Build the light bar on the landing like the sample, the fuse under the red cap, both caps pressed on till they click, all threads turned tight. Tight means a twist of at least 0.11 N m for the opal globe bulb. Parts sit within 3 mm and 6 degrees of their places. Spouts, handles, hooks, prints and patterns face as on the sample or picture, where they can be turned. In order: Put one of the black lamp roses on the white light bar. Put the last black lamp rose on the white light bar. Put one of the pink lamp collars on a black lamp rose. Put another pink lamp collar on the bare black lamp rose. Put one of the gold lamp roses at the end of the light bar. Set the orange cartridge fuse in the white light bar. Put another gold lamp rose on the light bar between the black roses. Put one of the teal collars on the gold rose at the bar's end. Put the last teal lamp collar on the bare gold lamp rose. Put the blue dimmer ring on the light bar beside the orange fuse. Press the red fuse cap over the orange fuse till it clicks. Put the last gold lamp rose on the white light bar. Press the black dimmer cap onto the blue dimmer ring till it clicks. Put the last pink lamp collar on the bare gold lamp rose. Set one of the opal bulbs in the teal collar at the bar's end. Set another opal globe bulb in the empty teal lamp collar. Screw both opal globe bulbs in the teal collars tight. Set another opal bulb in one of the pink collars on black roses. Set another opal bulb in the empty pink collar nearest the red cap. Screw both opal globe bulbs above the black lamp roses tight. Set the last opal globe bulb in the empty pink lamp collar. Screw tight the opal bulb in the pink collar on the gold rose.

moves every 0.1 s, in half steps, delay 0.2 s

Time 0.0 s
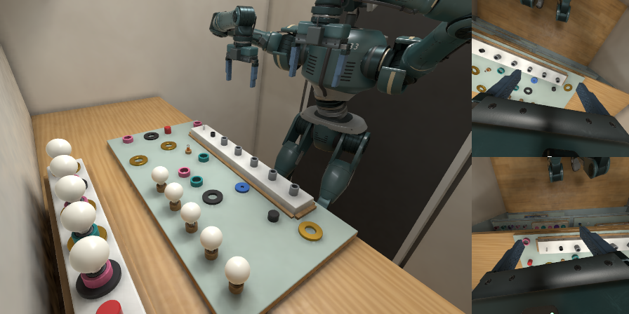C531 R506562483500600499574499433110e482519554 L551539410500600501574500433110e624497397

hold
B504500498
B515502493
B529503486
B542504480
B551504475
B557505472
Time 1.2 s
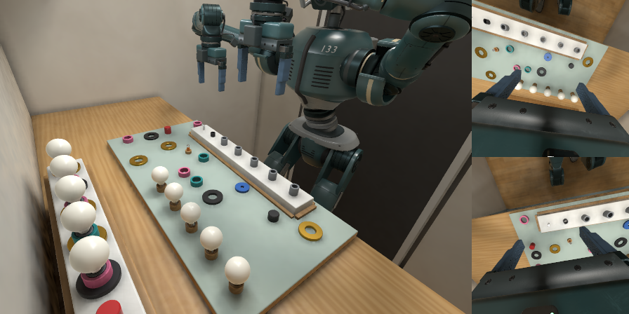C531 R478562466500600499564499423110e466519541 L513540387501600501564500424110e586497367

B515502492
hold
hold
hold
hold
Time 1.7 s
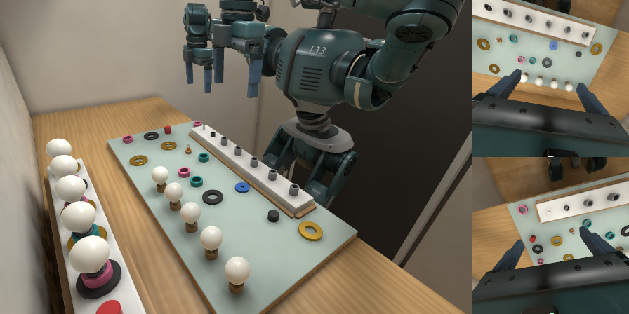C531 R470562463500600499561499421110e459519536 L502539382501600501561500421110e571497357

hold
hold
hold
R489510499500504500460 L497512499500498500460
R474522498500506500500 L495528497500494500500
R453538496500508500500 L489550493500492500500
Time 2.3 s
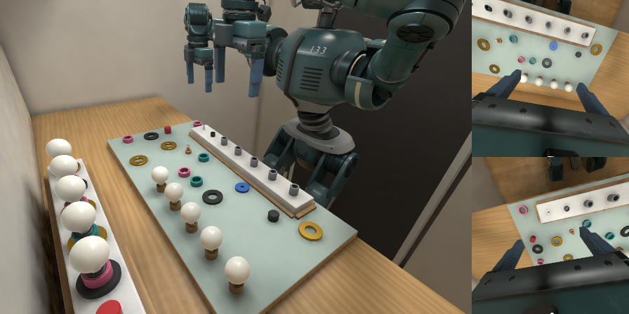C531 R470562463500600499561499421110e459519537 L502539383501600501562500421110e571497357

R436552495500510500500 L487570492500492500500
R425560495500510500500 L484584490500492500500
R420564494500510500500 L482592489500492500500e484532490
R418566495501512502500 L482594489500490500500
R418568493501512502500 L482594489500490500500
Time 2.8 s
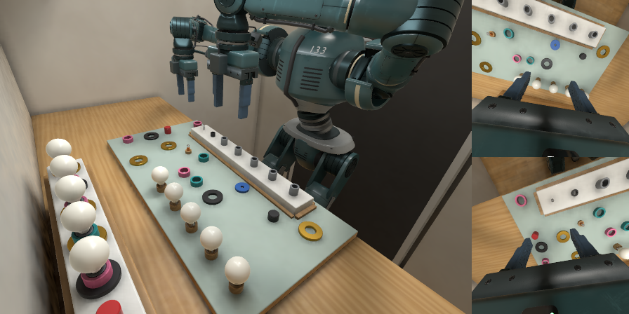C531 R456573462500600499555499416071e458525537 L499555381501600501567500426072e569504354

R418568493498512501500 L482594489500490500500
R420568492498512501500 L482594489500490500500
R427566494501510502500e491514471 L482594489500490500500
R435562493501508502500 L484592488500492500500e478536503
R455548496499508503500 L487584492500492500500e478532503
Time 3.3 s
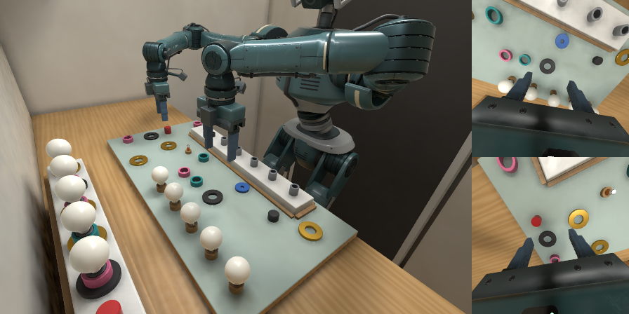C531 R434592460501600499544499410070e455531532 L494581378501600501574500432070e563515352

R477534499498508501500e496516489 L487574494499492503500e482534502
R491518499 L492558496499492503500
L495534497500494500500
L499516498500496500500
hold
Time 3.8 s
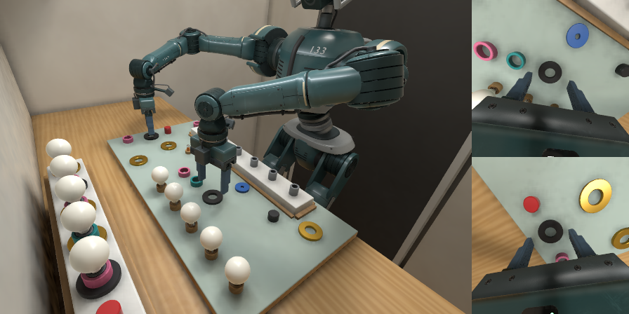C531 R423604459500600499538499408070e454534527 L490602376501600500579500439070e558525353

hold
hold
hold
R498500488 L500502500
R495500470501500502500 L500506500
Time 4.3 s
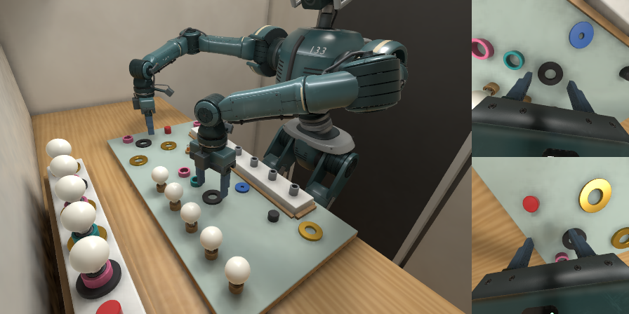C531 R423604459500600499538499408070e454534527 L490605375501600500580500440070e558526353

R492502450 L500510500
R490502436 L501514502
R491504446 L501518502
R493508464 L501520502
R497514484500500500500 L501516502
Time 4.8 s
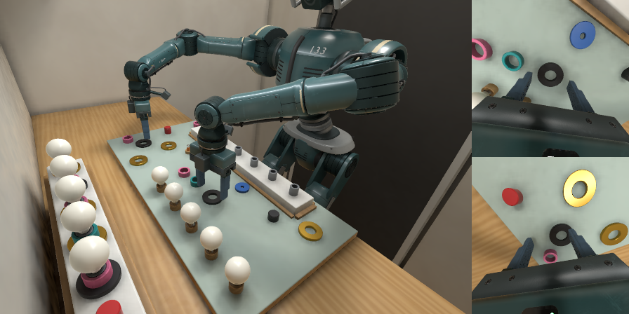C531 R422604449499600499538500408070e452535517 L490606376501600500580500440070e557527353

R499520496 L500512500
R498524501 L500512500
R500524500 L500510500
R503518501 L500506500
R501512502
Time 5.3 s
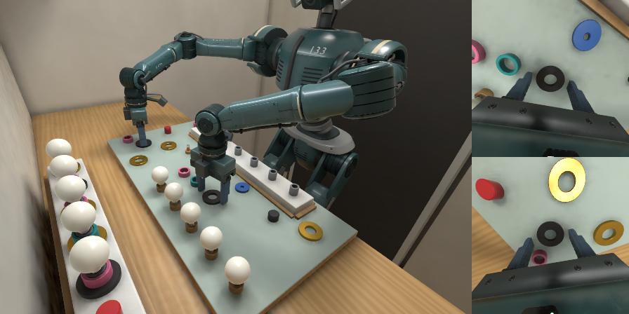C531 R421608444500600499538500408070e452537511 L491611376501600500580500440070e557529353

L501502502
hold
L500500500
R500500500500500500460 L500500500500500500460
R500500500500500500460 L500500500500500500460
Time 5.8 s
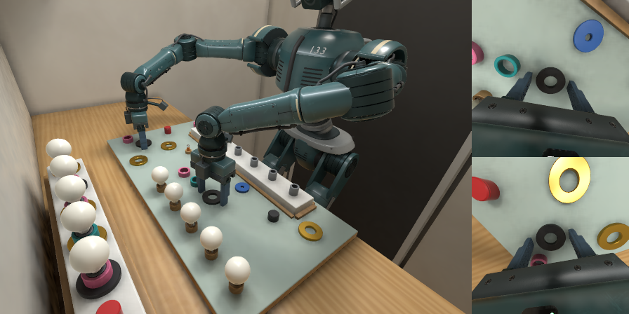C531 R421611444499600499538500408070e452538511 L491612376501600500580500440070e556530353

R500500500500500500460 L500500500500500500460
R500500500500500500460 L500500500500500500460
R500500500500500500490 L500500500500500500490
R500500500500500500490 L500500500500500500490
R502498499500500500490 L500498500500500500490
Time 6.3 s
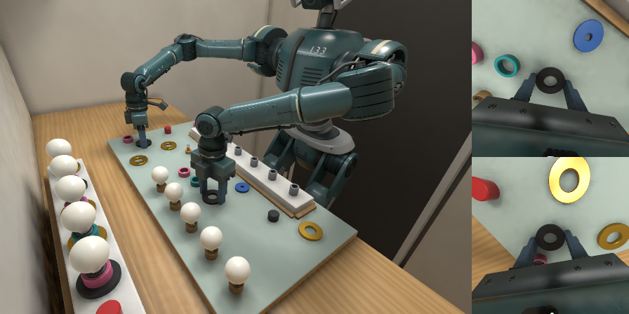C531 R421611444499600499538500408055e452538511 L491612376501600500580500440054e556530353

R504488499 L504486501
R512476498 L512472505
R537468497 L536460514
R561466495 L562452522
R582468493 L581452529e558456477
R592472492 L590456532
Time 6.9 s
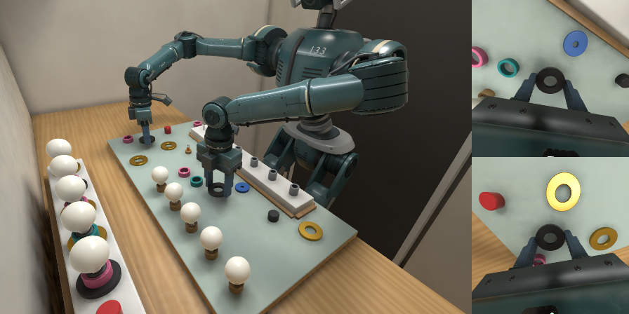C531 R426606444499600499538500408055e452536513 L496605378501600500580500440054e560526352

R596478492 L595462535
R596480492 L595468535
R596480490e500484494 L593476533
R598482490e500482485 L584488532
R598482490 L559506521
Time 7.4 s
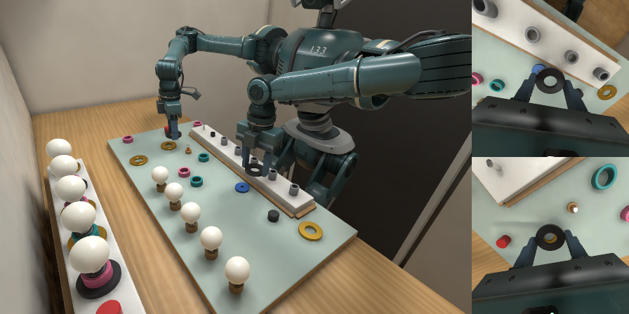C531 R449599442499600500538500408055e452532516 L518595386500600500580500440054e577517346

R596482492 L531518511
R596482492 L512516505
R596486490
R590492492 L500500500
R580498493499502498500e504488455
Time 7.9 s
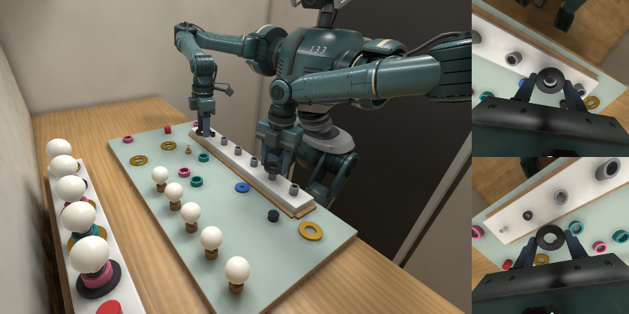C531 R479594439499600500538500408055e452528510 L532596391501600500580499440054e584517344

R555508495e503496463 Le501496502
R530514497
R512510498
R504506501
hold
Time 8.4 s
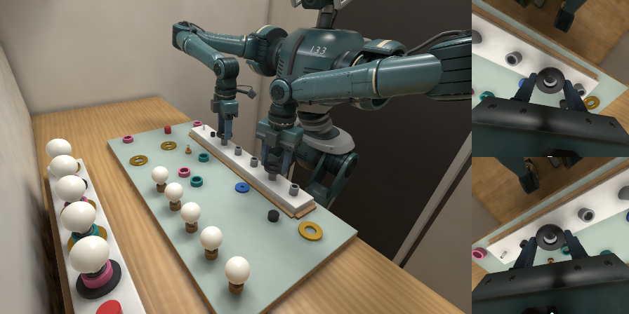C531 R494595438500600500537500407055e453527499 L532596391501600500580499440054e585516344

hold
hold
R496502501 L500502500
R496504499 L500506500
R497508499 L500508500
R498510501 L500508500
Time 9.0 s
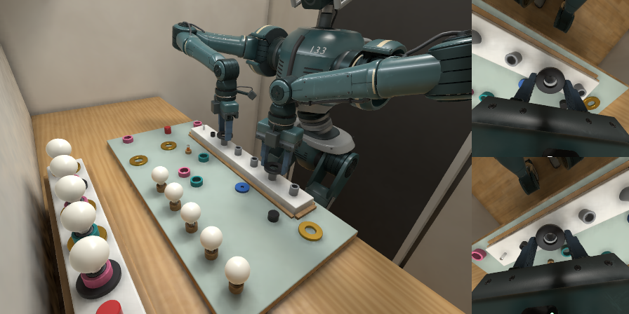C531 R494596438500600499538500407055e453528499 L532596391501600500580499440054e584517344

R500510500 L500510500501500502500
R500510500 L500510500
R500512500 L500510500
R500512500 L500510500
R500512500 L500510500
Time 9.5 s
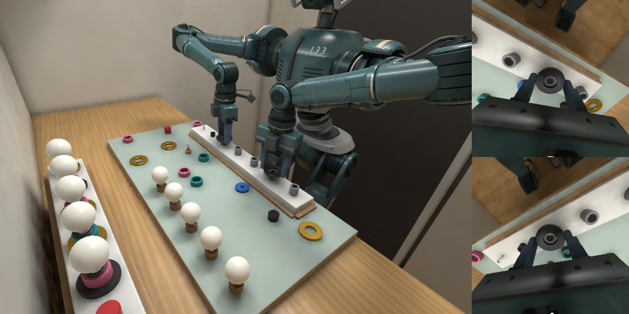C531 R494598438500600500537500407055e452529499 L532599391500600500580500440054e584518344

R500510500 L500510500
R500510500 L500510500
R500512500 L500510500
R500512500 L500510500
R500510500 L500510500
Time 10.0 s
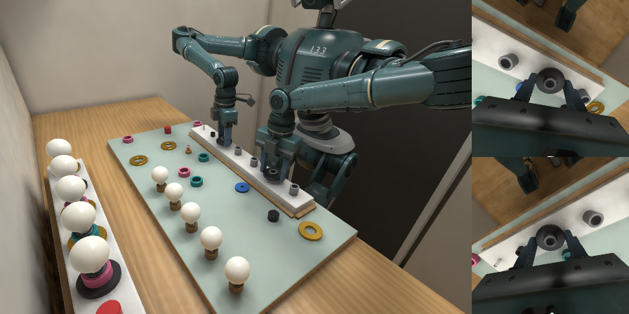C531 R494602438500600500537500407055e452531499 L532602391500600500580500440054e583520344

L500510500
L500508500
R500500500 L500504500
hold
hold
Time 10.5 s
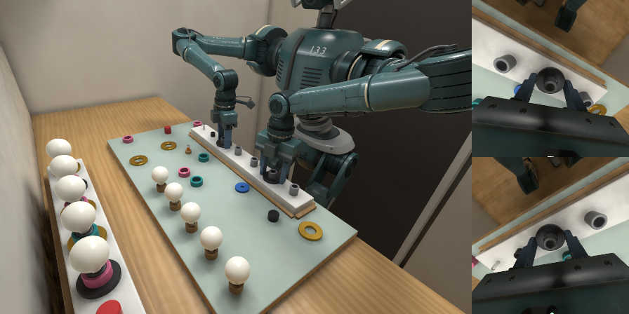C531 R494604438500600500537500407055e452532499 L532604391500600500580500440054e583521343

R500500500501500502510 L500502500500502500510
R500500500501500502509
hold
hold
R500492500 L500492500
R500478500 L500476500501500497500
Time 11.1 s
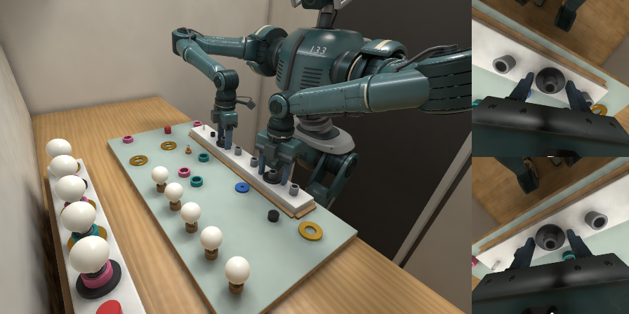C531 R494604438499600500538500407064e452532498 L532604391500600500579500439064e582521344

R488462502 L486462502
R464454505 L464452505
R433462507 L436460510e452474520
R411482510 L410482514e425484528
R397498512500500500486 L397502518500500500486
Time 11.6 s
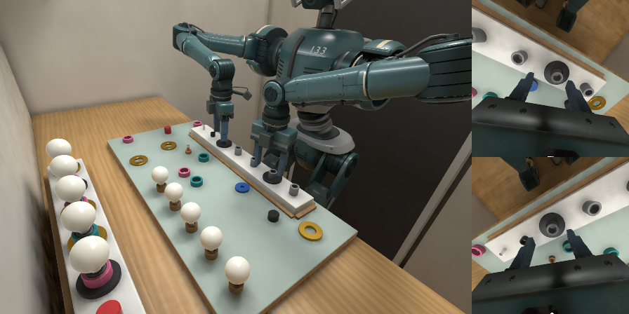C531 R490596438499600500538500407064e452529502 L528597392501600501579500439064e581518345

R395506513 L394512517
R395508513 L396514516
R394510511 L396514516
R394510511e502502518 L396516516
R394508511500498500500 L394516515
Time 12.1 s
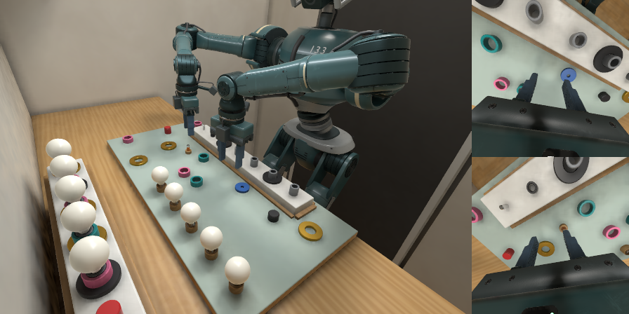C531 R460595442499600499537500407050e452530515 L498597396502600501579499439050e559519354

R396506510 L398518516
R397508512 L406522513
R397508512 L425526509499500503500
R394508511 L452524507
R398512509 L475518502
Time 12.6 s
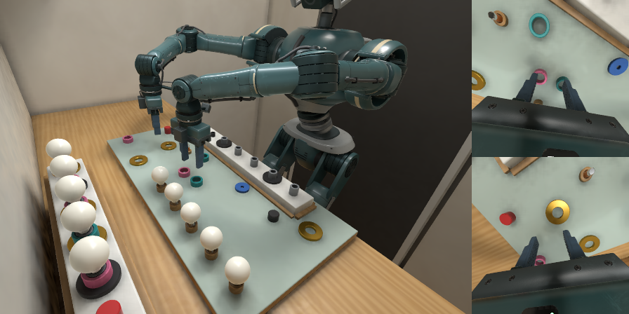C531 R431597445500600499538499408050e452531517 L471602401502600501579499439050e539527370

R406516509 L491510499
R427520507
R453520503
R475516500
R491508499
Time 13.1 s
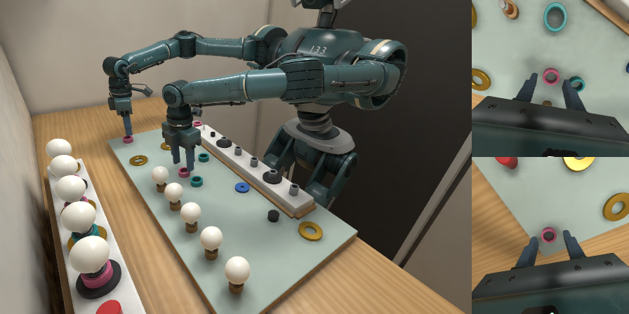C531 R407601448500600499538499408050e452535509 L467605401501600501579500439050e534532376

R500502500501500502500
hold
hold
R501508502 L500508500
R501518502 L502516499498500501500
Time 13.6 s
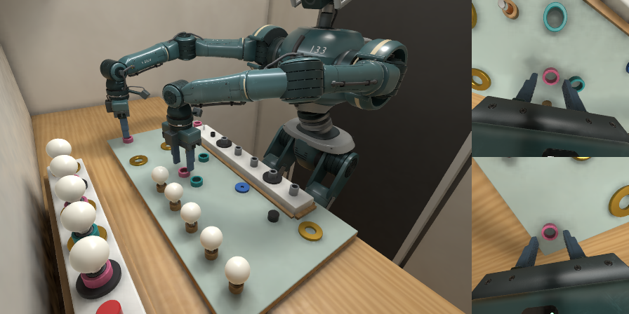C531 R405603448499600500538500408050e452537507 L467605401501600501579500439050e534532376

R503528501 L502524499
R503530501 L500526500
R500524500 L500522500
R500514500 L500514500
R500506500
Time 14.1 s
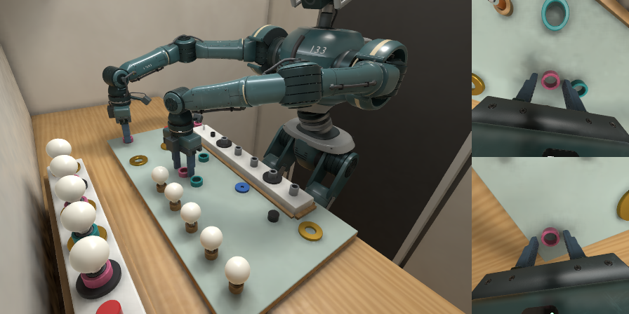C531 R405609448499600500538500408050e452539507 L467610401501600500579499439050e534534376

hold
hold
R502500499499500498460 L500500500500500500460
R502500499499500498460 L500500500500500500460
R500500500500500500460 L500500500500500500460
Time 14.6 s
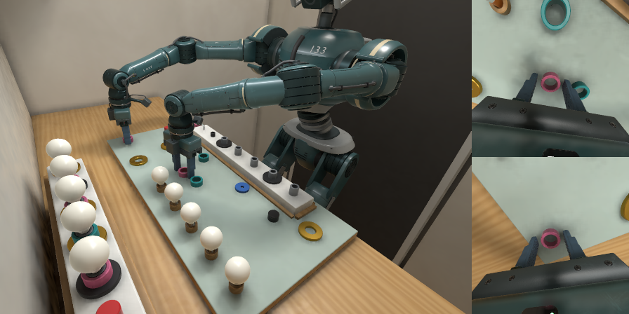C531 R405610448499600500538500408050e452540506 L467611401501600500579500439050e534535376

R500500500500500500460 L500500500500500500462
hold
hold
R500498500 L500498500
R504486499 L502486499
R514474498 L506472498
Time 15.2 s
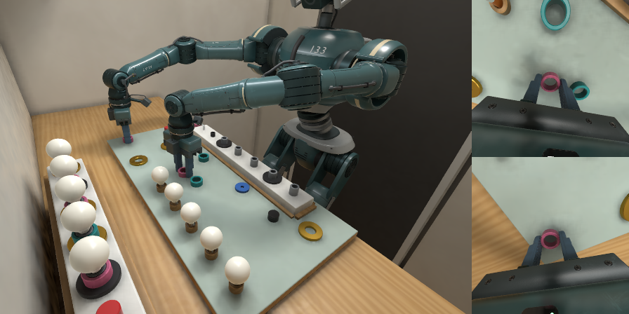C531 R405610448500600499538499408034e452540506 L467611401501600500579499439035e534535376

R541468495 L532460494
R567468493e501472535 L562458491e539452452
R587472491 L584464488e556450440
R598478490 L596472486e563458440
R599482489 L600478485501498497500
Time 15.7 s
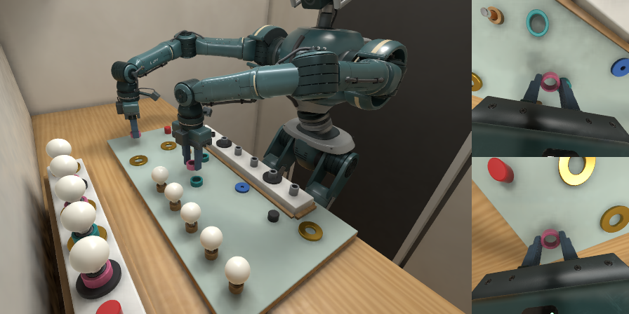C531 R416603447499600499538500408034e452536512 L476603400500600500579500439035e539528370

R599486489 L602480484
R601486489 L602482484
R601486489 L602482484
R599484487500500500500 L602484484
R601484487 L600486485
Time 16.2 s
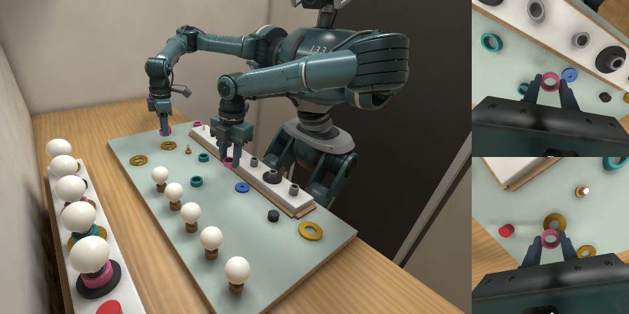C531 R441599444499600499538500408034e452532518 L501597396500600500580500440035e558518354

R601484489 L596490484e581486472
R599486489 L586496485e575490478
R599486489 L562504491
R599488487e500486454 L536512495
R593494489e501484451 L514510498
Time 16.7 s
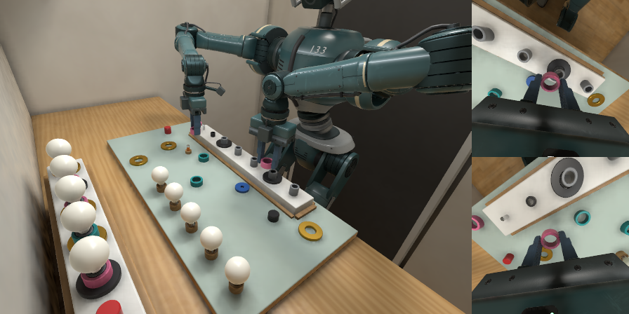C531 R472594441499600500538500408034e452529514 L529594392500600500580500440035e580515346

R583500490
R559506494 L500500500
R534510495
R516508497
L500500500
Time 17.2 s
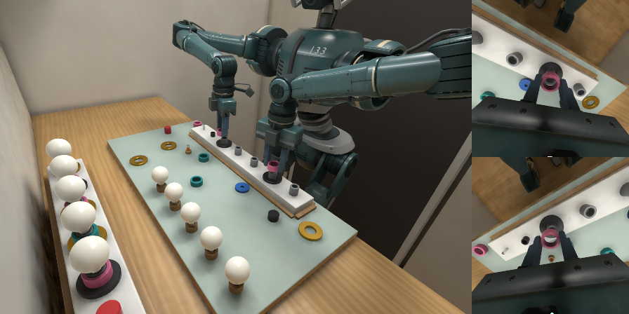C531 R493594438499600500538500408034e453527501 L532595391501600500580499440035e584516344

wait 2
R500502500
R500504500 L499504498
R500508500 L501508497503500501500
R500510500 L502510499
R500510500 L500510500500500500500
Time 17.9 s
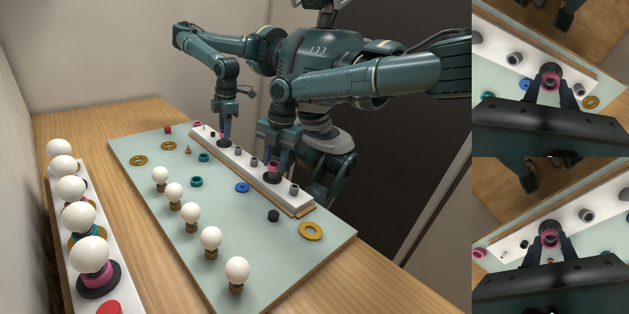C531 R494595438499600500538500408034e453527499 L532595391501600500580499440035e584516344

R498510501 L498510501
R498510501 L500510500
R500510500 L500510500
R500510500 L500510500
R500510500 L500510500
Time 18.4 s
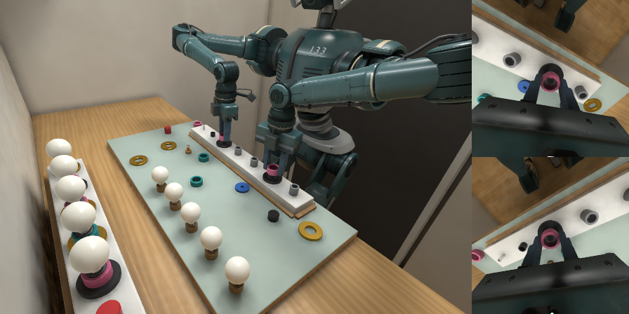C531 R494598438499600500538500408034e452529499 L532598391501600501580500440035e584518344

R500510500 L500512500
R500510500 L500512500
R500508500 L500508500
hold
hold
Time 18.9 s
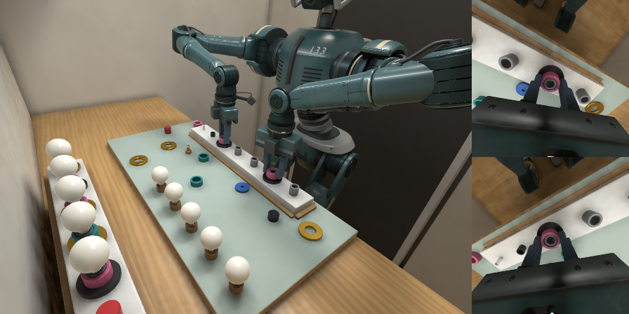C531 R494601438499600500538500408034e452531499 L532601391501600501580500440035e583519344

R500502500499500498510 L500502500500500500510
hold
R500502500500500500500 L500500500
hold
hold
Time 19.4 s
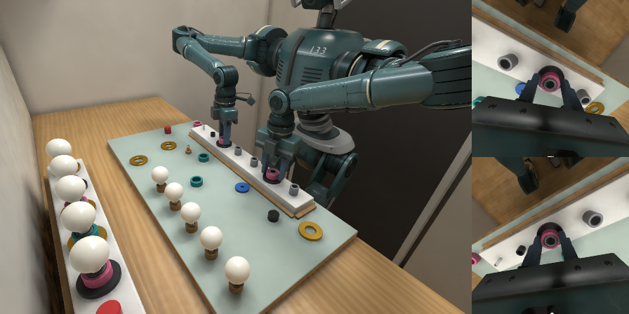C531 R494601438500600499538499408034e452531499 L532602391500600500580500440045e583520344

hold
hold
hold
R500492500 L500494500
R500480500 L500482500
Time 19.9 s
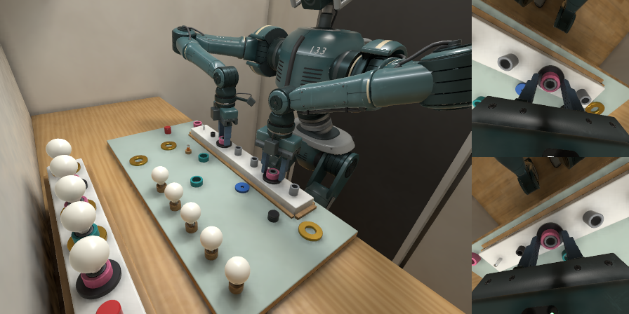C531 R494601438500600499538500408044e452531499 L532602391501600501580500440045e583520344

R484470497 L505468490500498500500
R453468492 L514458470500494500500
R425480488500500500480 L523464447500492500525e569490493
R408496483 L531482427500490500500e582498495
R404512482 L538500414499488498500e589514495
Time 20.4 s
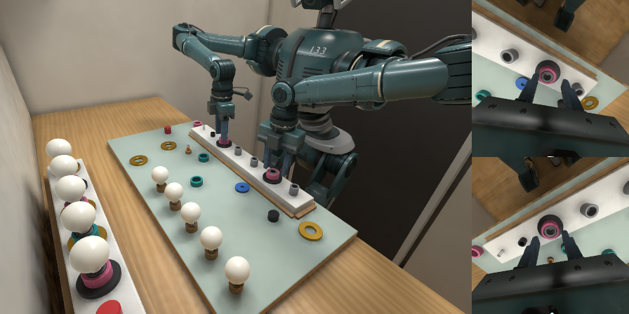C531 R489596437500600499538499408044e452528502 L533595388500600501581500442045e589517343

R411522484 L539510412497486499500
R431524488 L539516412497486499500
R458524493 L540520414500486500500
R480518496 L538528421500488500500
L531534431498488501500
